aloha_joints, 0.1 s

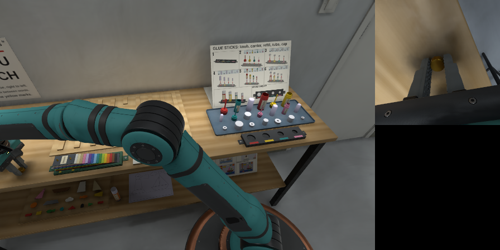R joints -64 32 72 0 76 -6, 464 808 797, 0 0 -100, -93 36 0, 20. Camera -89 344 1448, 67 -21 -71, -27 -96 2
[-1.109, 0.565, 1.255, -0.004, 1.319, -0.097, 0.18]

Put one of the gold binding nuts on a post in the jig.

[-1.104, 0.531, 1.238, -0.002, 1.363, -0.311, 0.13]
